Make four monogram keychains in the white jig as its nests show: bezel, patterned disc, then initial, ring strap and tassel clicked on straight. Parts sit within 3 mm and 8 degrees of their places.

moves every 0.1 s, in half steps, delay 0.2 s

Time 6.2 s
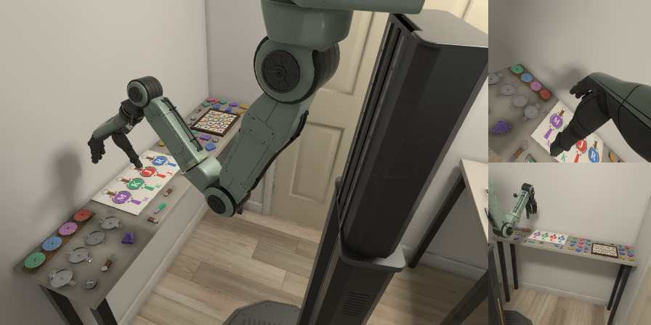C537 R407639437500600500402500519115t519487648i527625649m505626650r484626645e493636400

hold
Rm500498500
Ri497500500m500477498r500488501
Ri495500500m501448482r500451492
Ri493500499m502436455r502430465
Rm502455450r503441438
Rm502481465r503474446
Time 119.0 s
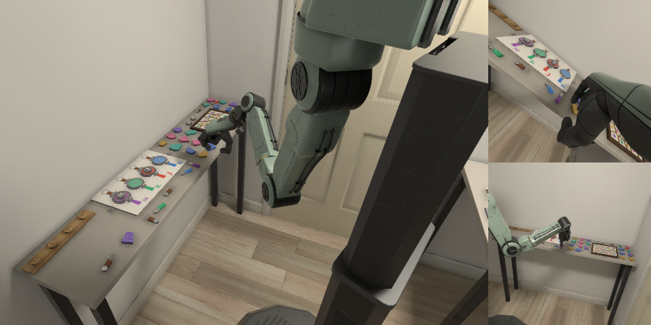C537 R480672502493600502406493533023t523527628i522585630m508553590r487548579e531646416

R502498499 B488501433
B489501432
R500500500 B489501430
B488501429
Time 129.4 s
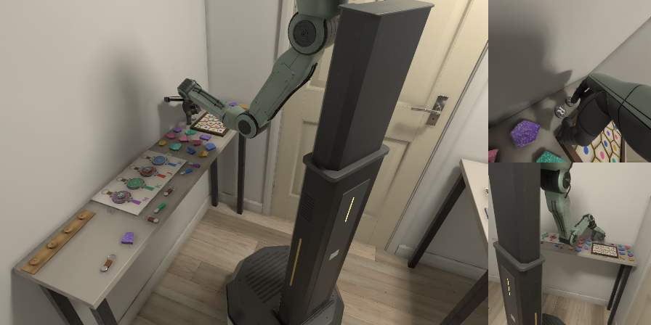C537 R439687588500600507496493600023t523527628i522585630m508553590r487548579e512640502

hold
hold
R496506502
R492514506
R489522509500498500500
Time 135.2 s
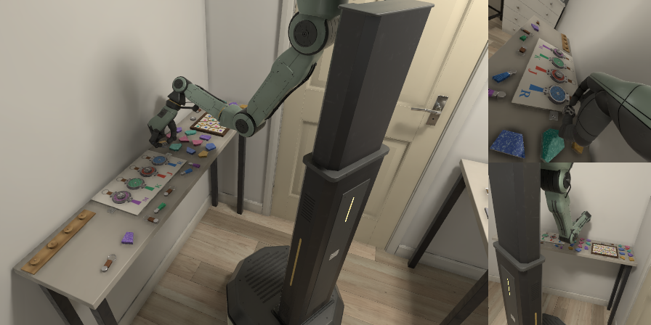C537 R419683522495600496433493426014t523533629i523578631m508554576r487552567e508638502

R486506454499454498500
R489514461500462500500
R494520476500476500500
R498524490500490500500
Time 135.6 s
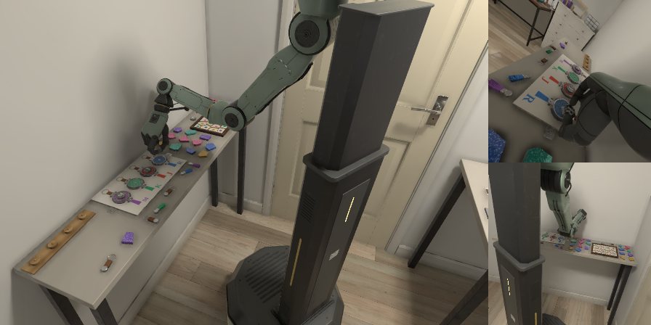C537 R417684513497600494462493408014t523533629i523578631m508554576r487552567e498632503

hold
R503504501t498504498i501493497m500500499
R500500500500500500500t498501499i501495498
hold
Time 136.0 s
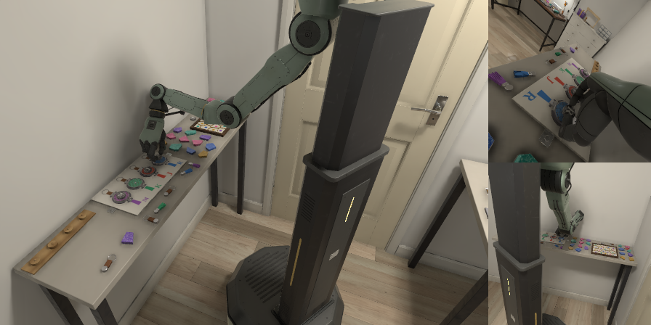C537 R415688508498600494476493403014t523533629i523578631m508554576r487552567e494630502

R500500500t499502498
Rm500500501
hold
hold
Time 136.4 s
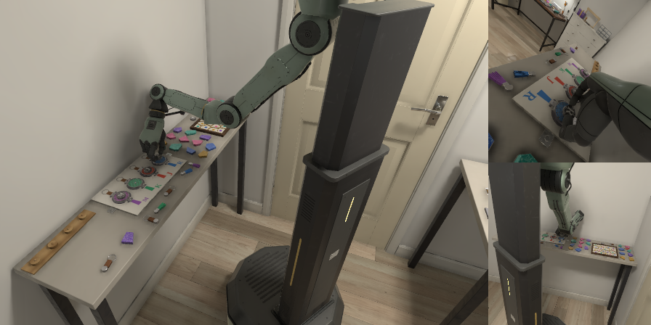C537 R415688508498600494477493403014t522533629i523578631m508554575r487552567e494630502

R503502497500502500500t499505497i501492496m500499501r500499501
R508506492500504500500t500510495i502488494r500499502
R507510495t500512494i502486493r500500501
R502510499500502500500t500514494i503484493
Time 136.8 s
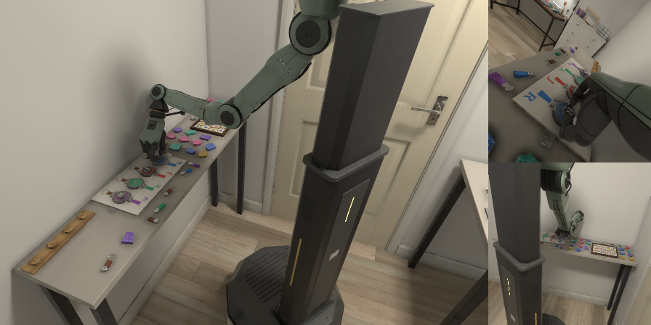C537 R416688508498600494476493403013t522533629i523578631m508554577r487551568e495630502

R500514500m500501499r500500499
R502520499t500515494i503483492
R505530498t501518492i504480490
R506538499t502521491i504478489
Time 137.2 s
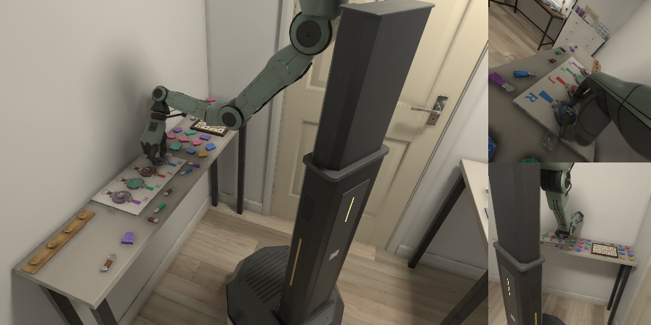C537 R417690507498600494474493404013t522533629i523578631m508554576r487551568e496631501

R505536498t503524489i505475486
Rt504526488i506472486
Rt504529486i506470483
hold
hold
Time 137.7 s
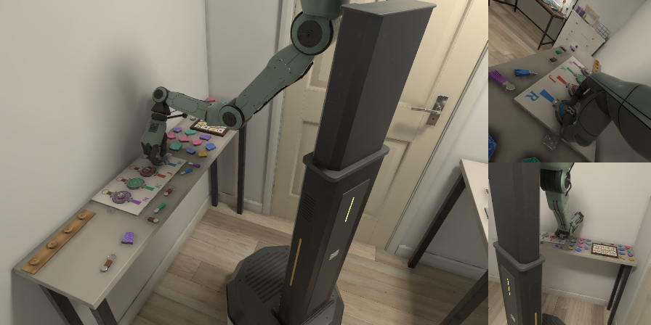C537 R417691507497600494475493404014t522534628i523579630m508554576r487551568e496631502

hold
R507530497t503528487i505471485
R505520498t501514495i502485494
R502508499t500500499i500499500
R502504499t500499500i500501500
R502500499t500500499i501500500
R502498499
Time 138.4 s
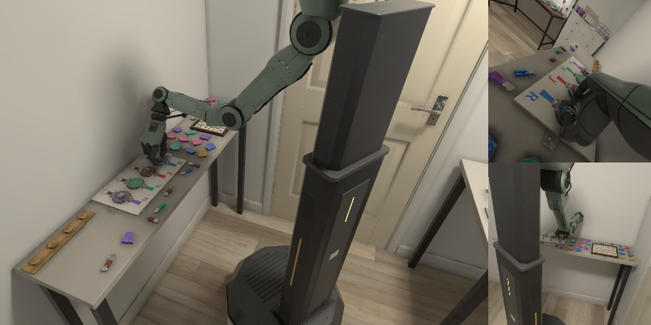C537 R417691507498600494474493404014t522533628i524578630m508554576r487551568e496631502

R500498500t500499500i500501500
Rt500494501i499505500
Rt500492502i498506500m500499505r500498505
Rt501494501m500499507r500497507
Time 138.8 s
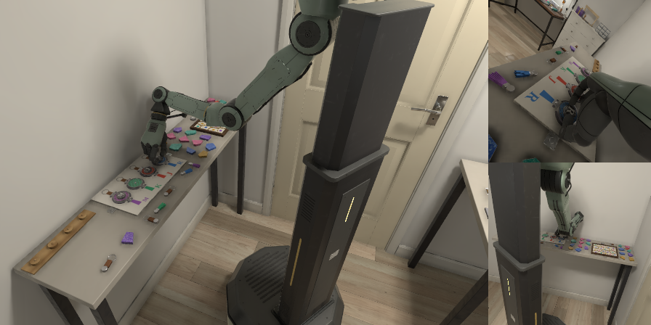C537 R417690507498600494474493404014t522533627i524579630m508554576r487551568e496631501

Rt500499500m500500507r500497508
Rt500502500i500501500m500500507r500499506
Rm500499506r500500505
Rt500501500m500499505
